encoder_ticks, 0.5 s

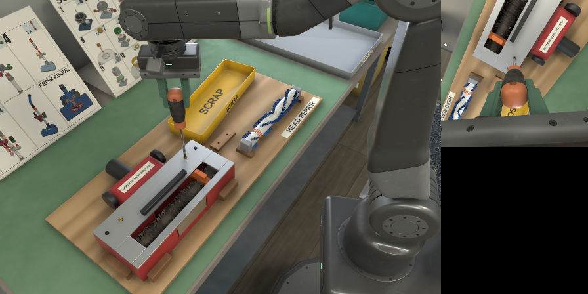R joints 5 22 76 0 82 75, 518 -107 1119, 0 0 -100, 99 16 0, 31. Torso joints 444. Base. Camera 306 434 1600, 15 -66 -74, -98 -19 -3
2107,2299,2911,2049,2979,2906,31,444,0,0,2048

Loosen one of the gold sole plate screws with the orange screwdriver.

2106,2301,2914,2048,2973,2142,22,444,0,0,2048
